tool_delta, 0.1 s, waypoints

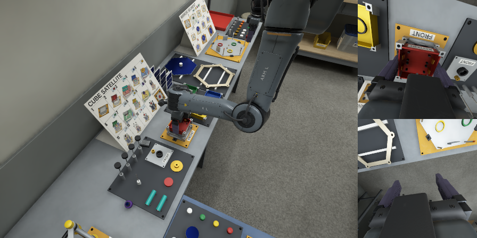R 447 647 1224, 0 100 0, 43 0 90, 94. L 8 803 648, 0 100 0, -40 0 -92, 87. Base. Camera 862, 0 76 65, 100 0 0

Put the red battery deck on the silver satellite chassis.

R500501500500500500500 L501500508500500503490 B500500500
